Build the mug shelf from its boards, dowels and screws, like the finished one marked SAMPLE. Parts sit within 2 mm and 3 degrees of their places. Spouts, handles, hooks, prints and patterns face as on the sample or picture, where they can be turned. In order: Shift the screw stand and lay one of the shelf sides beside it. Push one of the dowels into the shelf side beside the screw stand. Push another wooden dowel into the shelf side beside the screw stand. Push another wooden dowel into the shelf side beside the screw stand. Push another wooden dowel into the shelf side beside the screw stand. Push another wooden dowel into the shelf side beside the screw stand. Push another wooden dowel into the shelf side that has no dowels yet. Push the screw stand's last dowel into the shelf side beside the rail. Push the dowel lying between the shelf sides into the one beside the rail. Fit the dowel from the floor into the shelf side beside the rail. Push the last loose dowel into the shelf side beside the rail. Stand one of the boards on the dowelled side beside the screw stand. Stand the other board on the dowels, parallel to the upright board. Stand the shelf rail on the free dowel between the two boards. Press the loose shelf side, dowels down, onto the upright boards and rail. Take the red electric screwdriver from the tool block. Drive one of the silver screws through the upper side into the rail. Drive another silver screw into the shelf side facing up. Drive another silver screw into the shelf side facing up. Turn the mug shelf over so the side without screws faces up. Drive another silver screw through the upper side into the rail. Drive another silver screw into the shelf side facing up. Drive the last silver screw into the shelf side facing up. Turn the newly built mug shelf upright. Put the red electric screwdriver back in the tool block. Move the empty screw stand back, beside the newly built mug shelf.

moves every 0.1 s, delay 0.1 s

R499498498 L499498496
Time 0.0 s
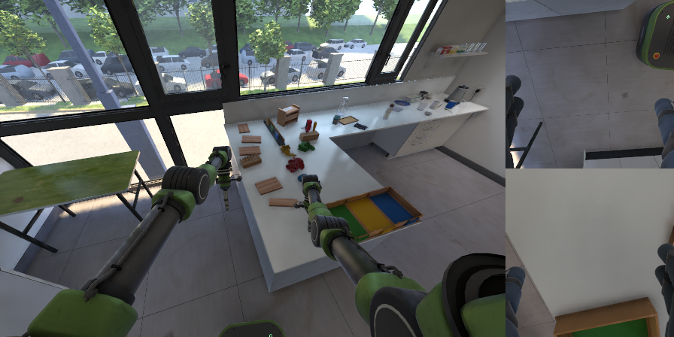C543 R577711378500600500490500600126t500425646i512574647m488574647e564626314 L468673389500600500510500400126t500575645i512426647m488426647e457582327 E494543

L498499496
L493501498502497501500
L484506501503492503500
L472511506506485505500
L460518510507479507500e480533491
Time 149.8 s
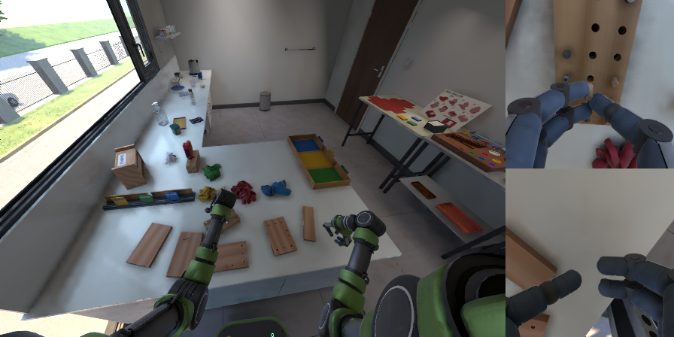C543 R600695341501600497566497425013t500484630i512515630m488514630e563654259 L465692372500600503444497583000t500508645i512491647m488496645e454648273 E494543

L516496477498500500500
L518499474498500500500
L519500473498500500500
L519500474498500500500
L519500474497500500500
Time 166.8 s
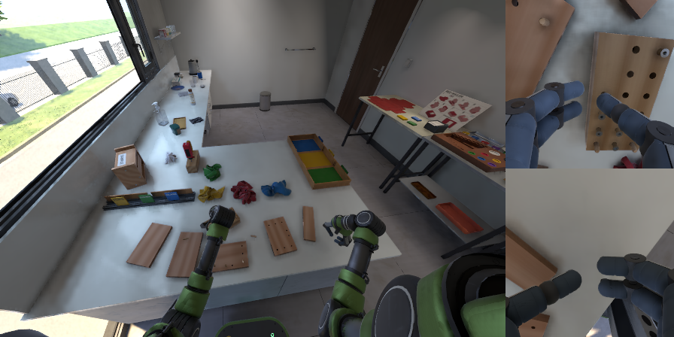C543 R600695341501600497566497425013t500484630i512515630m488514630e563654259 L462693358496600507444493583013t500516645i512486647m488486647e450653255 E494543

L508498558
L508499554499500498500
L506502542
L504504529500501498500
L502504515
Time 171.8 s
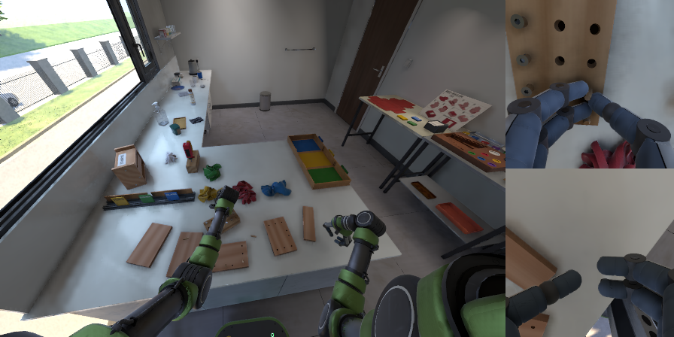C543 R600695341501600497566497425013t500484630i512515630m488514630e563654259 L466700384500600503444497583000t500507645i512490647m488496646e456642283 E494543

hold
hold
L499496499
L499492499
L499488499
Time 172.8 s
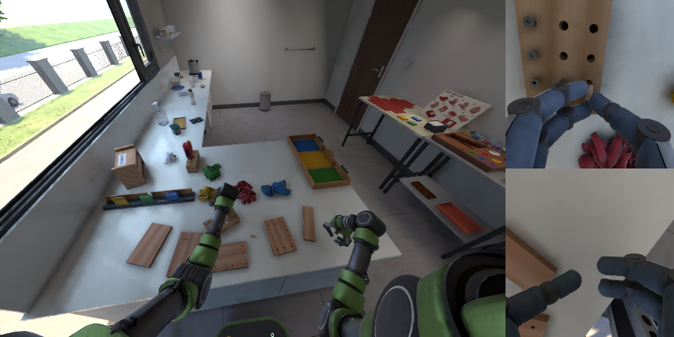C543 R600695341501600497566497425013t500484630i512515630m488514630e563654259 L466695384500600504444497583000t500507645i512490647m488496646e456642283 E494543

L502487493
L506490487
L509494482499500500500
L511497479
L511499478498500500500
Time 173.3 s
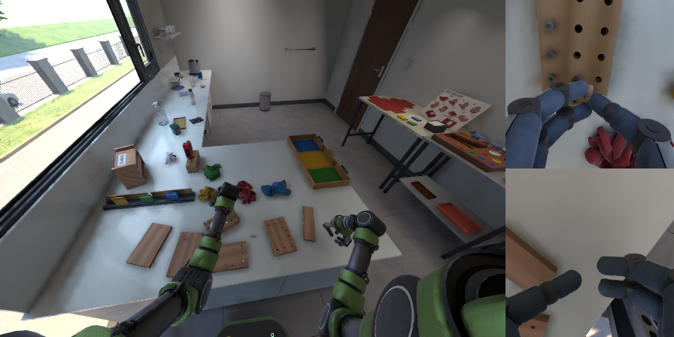C543 R600695341501600497566497425013t500484630i512515630m488514630e563654259 L468691380500600503444497583000t500507645i512490647m488496646e456644280 E494543

L511499477
L511499477498500500500
L512499477
L511500477498500500500
L511500477
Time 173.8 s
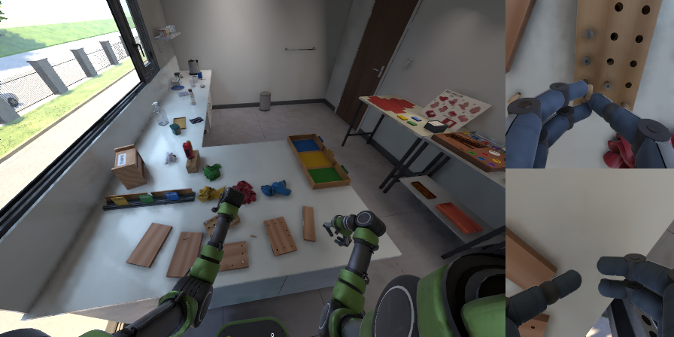C543 R600695341501600497566497425013t500484630i512515630m488514630e563654259 L473690371500600501444499583000t500507645i512490647m488496646e457647274 E494543

L511500477498500500500
L511499477
L512499477498500500500
L511500477
L511499477
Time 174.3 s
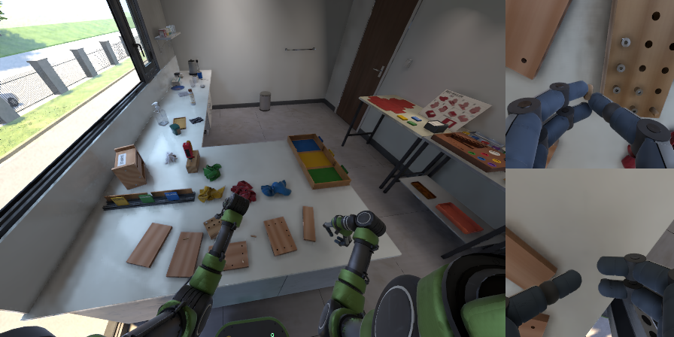C543 R600695341501600497566497425013t500484630i512515630m488514630e563654259 L478691362500600499444501583000t500507645i512490647m488496646e457649268 E494543

L511500477498500500500
L511499477
L512500477498500499500
L511500477
L512500477498500499500
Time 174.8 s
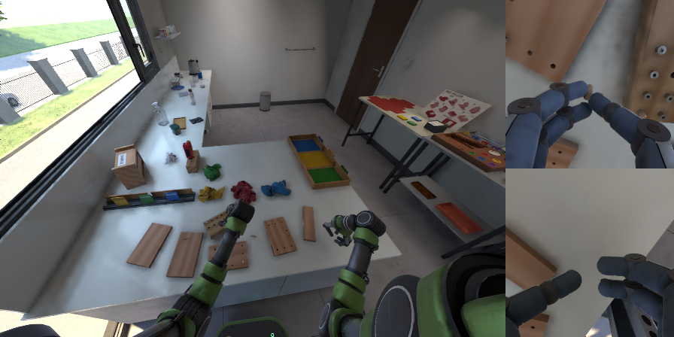C543 R600695341501600497566497425013t500484630i512515630m488514630e563654259 L483691352500600497444503583000t500507645i512490647m488496646e457651263 E494543

L511501477
L511504478498500500500
L510508480
L508513482
L506518486499500500500
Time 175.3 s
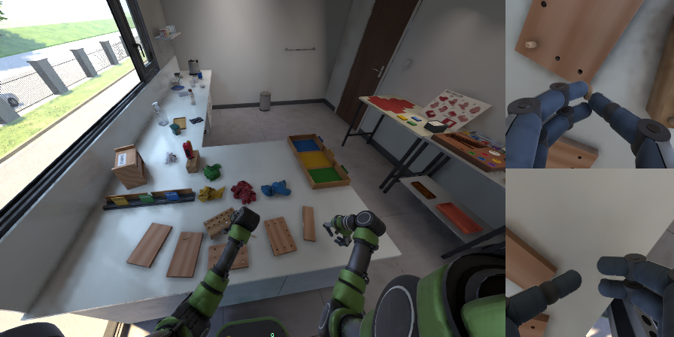C543 R600695341501600497566497425013t500484630i512515630m488514630e563654259 L488692344500600495444504583000t500507645i512490647m488496646e457652258 E494543

L504521490
L502522494
L501520497
L500514498
hold
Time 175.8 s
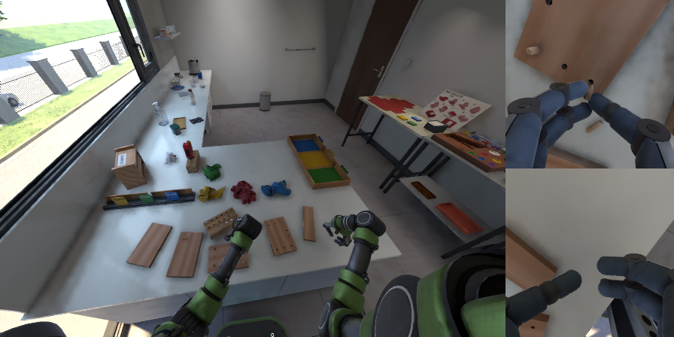C543 R600695341501600497566497425013t500484630i512515630m488514630e563654259 L489701341500600494444505583000t500507645i512490647m488496646e456653255 E494543

L499502499
hold
hold
hold
L499501499
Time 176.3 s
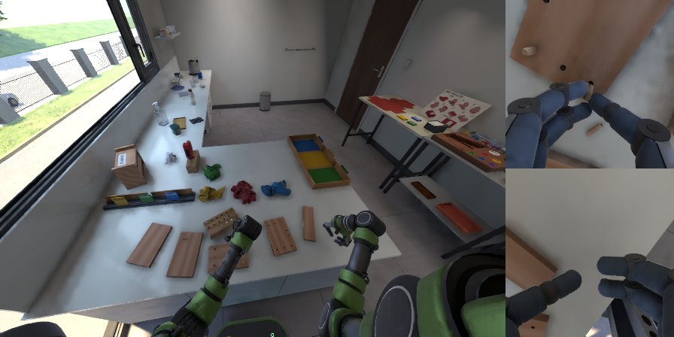C543 R600695341501600497566497425013t500484630i512515630m488514630e563654259 L489702341500600494444505583000t500507645i512490647m488496646e456653255 E494543

L498503499
L498505498
L498506499
L499506499
L500505499
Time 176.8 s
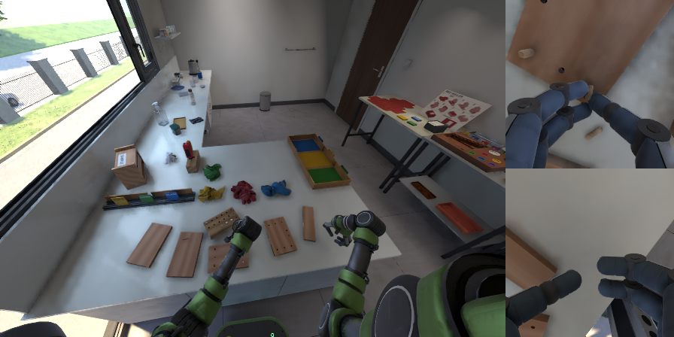C543 R600695341501600497566497425013t500484630i512515630m488514630e563654259 L489704340500600494444505583000t500507645i512490647m488496646e455653254 E494543

L500503499
hold
Lt500498500i500506498
hold
hold
hold
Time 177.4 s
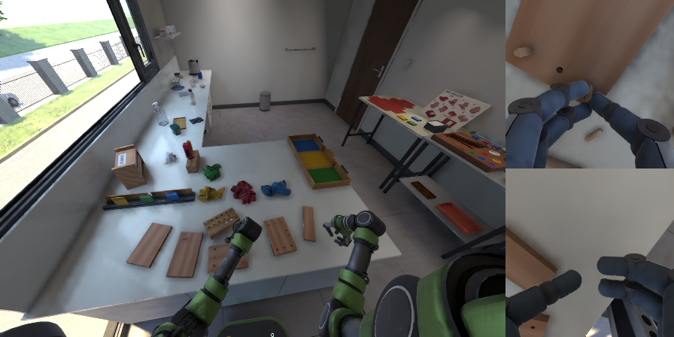C543 R600695341501600497566497425013t500484630i512515630m488514630e563654259 L489705341500600494444505583000t500508646i512491647m488496646e455653254 E494543

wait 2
Li500504499
Lt500499500i500501500
Lt500501500i500499500m500499500
Lt500502500i500498500m500497500
Lt500504500i500497500m500496500
L499500499t500505500i500495500m500495500
Lt500507499i500495499m500493500
Lt500505499i500498499m500494500
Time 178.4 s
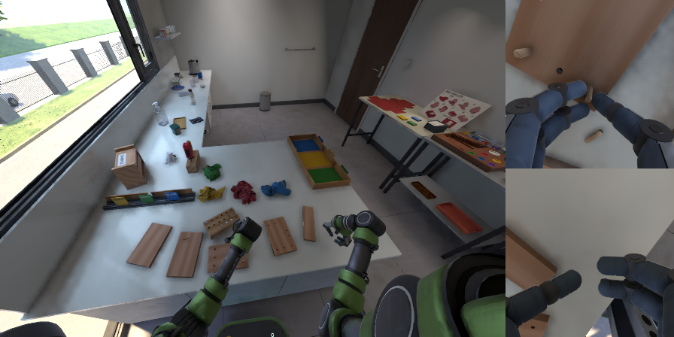C543 R600695341501600497566497425013t500484630i512515630m488514630e563654259 L489705340500600494444505583005t500512646i512487647m488492646e455653254 E494543

Lt500502499
Lm500497501
hold
hold
L499498499
L499493499
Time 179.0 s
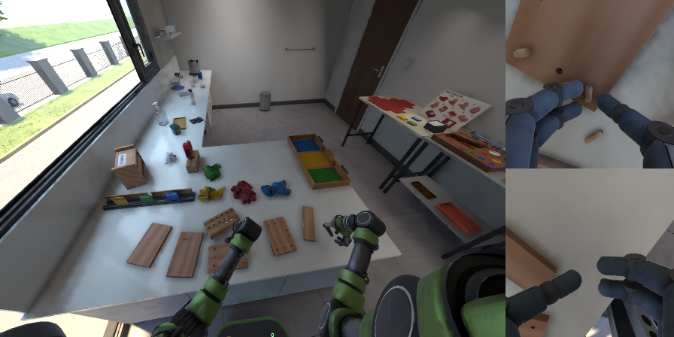C543 R600695341501600497566497425013t500484630i512515630m488514630e563654259 L489705341500600494444505583013t500516645i512485647m488486647e455653254 E494543

L500487498501500500500
L502486494505500502500
L504488488510501504500
L505494484513500506500
L504498484513500506500
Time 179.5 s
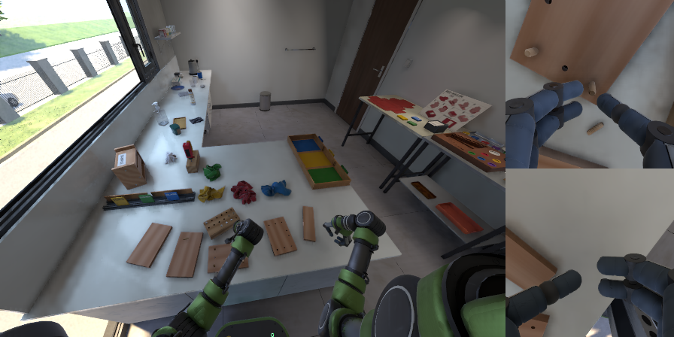C543 R600695341501600497566497425013t500484630i512515630m488514630e563654259 L490701339498600501445498583013t500516645i512485647m488486647e455653252 E494543

L503502489509500504500
L501507494505500502500
L500511498
L499514499
L499515499
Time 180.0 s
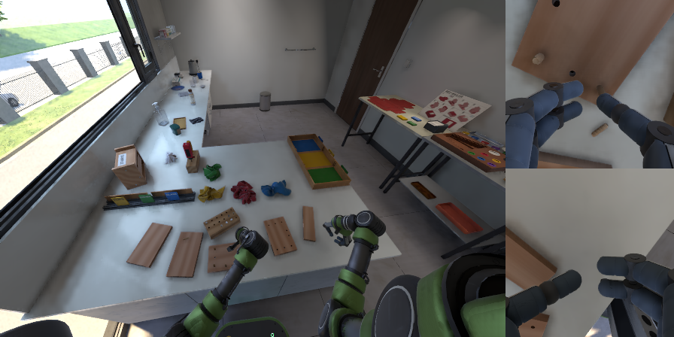C543 R600695341501600497566497425013t500484630i512515630m488514630e563654259 L491703336493599511445487582013t500515645i512485647m488486647e452654246 E494543

L500516498
L500514498t500501501
hold
L499513498
Lt500502503
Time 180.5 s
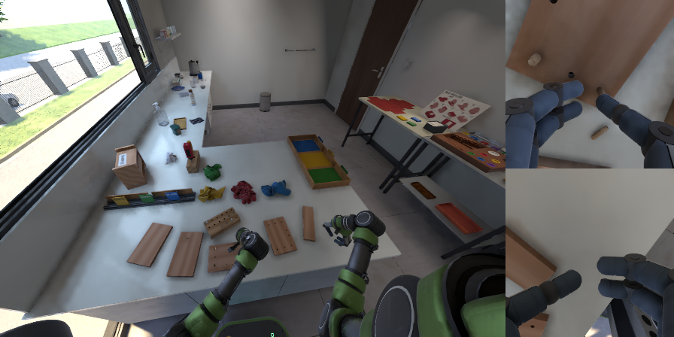C543 R600695342501600497566497425013t500484630i512515630m488514630e563654260 L491705337492599513445485582012t500515644i512485647m488486647e453654247 E494543

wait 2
L499505498
L499497498t500503503
L498483499t500503503
L497470504t500503502
L492465518498500498500t500501500
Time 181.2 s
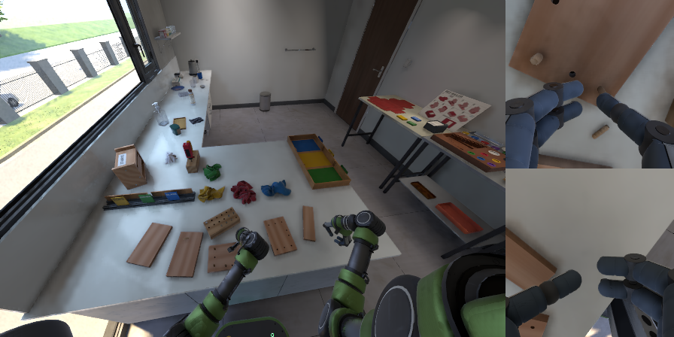C543 R600695342501600497566497425013t500484630i512515630m488514630e563654260 L491703336492599512445486582014t500516647i512485647m488486647e452654246 E494543

L487471533t500499499
L481483548498500498500t500498498
L478492557498500498500
L476497561498500498500
L476499562498500497500
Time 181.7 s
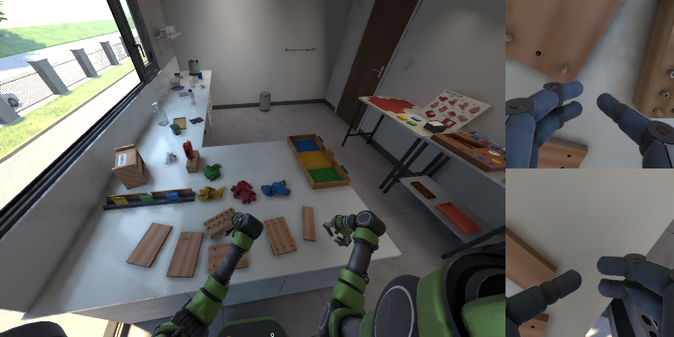C543 R600695341501600497566497425013t500484630i512515630m488514630e563654260 L486693350495599509445490583013t500516646i512485647m488486647e456653256 E494543

L476499561498500497500
L476499560498500497500
L477499558
L479500553499500498500
L483502542
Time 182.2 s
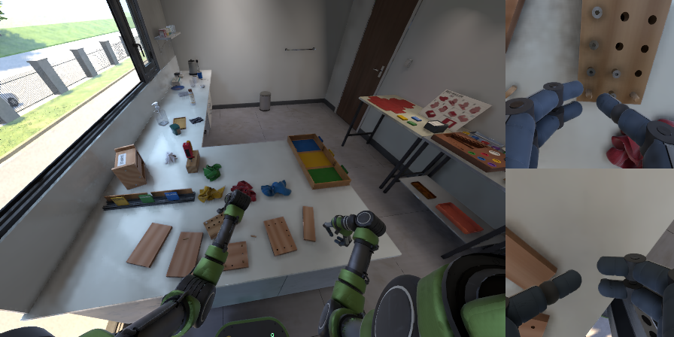C543 R600695341501600497566497425013t500484630i512515630m488514630e563654259 L477693376499600505444495583013t500515645i512485647m488486647e459645277 E494543

L488504529
L493503515500500499500
hold
hold
hold
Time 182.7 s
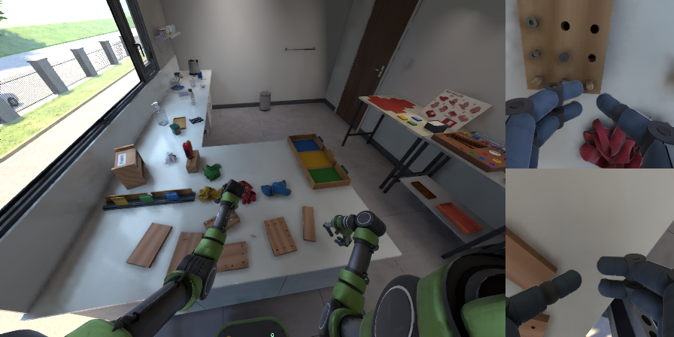C543 R600695341501600497566497425013t500484630i512515630m488514630e563654259 L472695388500600503444497583013t500515645i512485647m488486647e459639287 E494543

hold
hold
hold
hold
hold
hold
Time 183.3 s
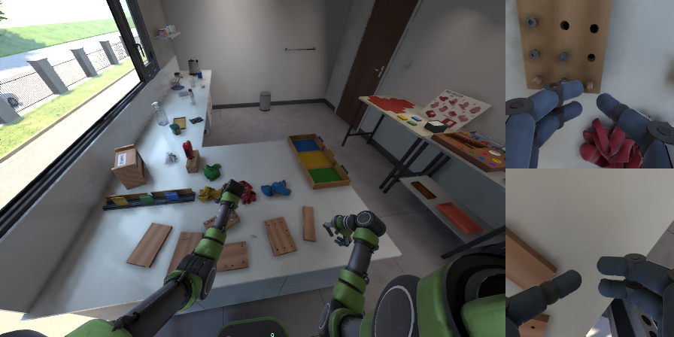C543 R600695341501600497566497425013t500484630i512515630m488514630e563654259 L472694388500600504444497583013t500515645i512485647m488486647e459639287 E494543

L499506499t500499500i500502500m500501500
L499512499t500498499i500502499m500502499
L499517499t500497499i500502499m500503499
L499516499t500499500i500501500m500501500
Lt500498500i500501500m500502500
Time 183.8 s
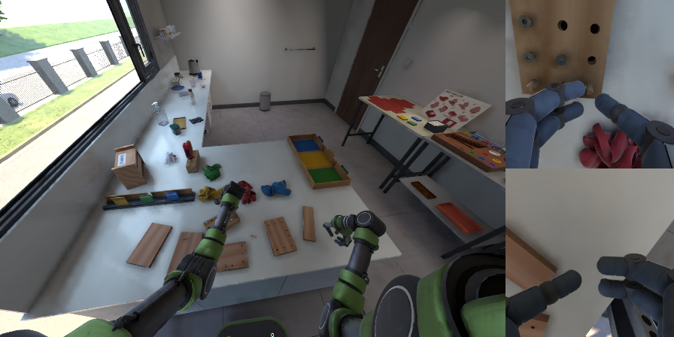C543 R600695341501600497566497425013t500484630i512515630m488514630e563654259 L472698388500600503444497583009t500513645i512487646m488488646e459639287 E494543

L500505499i500501500
Lt500501500i500499500m500499500
Lt500501501i500500501
L499499499
hold
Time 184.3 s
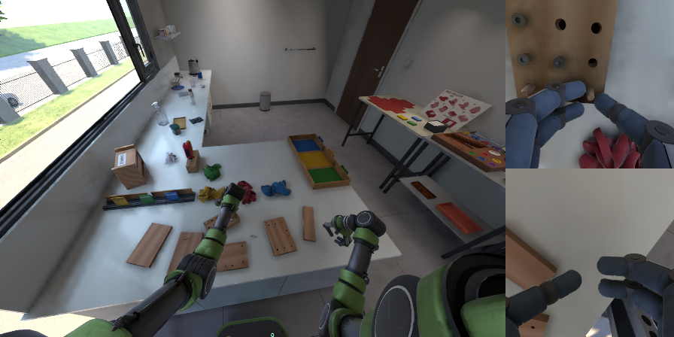C543 R600695341501600497566497425013t500484630i512515630m488514630e563654259 L472701388500600504444497583009t500514645i512487646m488487646e459639288 E494543

hold
hold
L498500499
hold
hold
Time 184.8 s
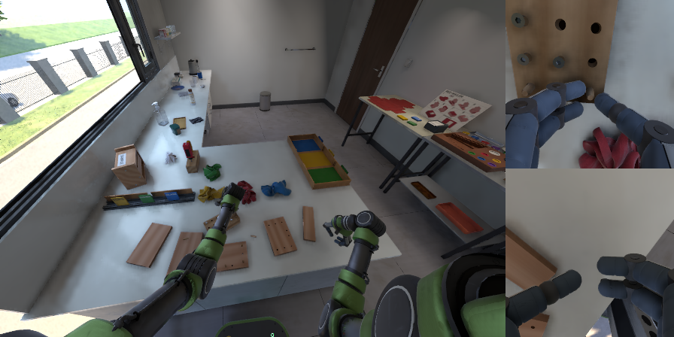C543 R600695341501600497566497425013t500484630i512515630m488514630e563654259 L472700388500600504444497583009t500514646i512487647m488487646e459639288 E494543

hold
Lt500494500i500506500m500504501
hold
L499499499t500494500m500505500
Lt500499500i500501500m500506500
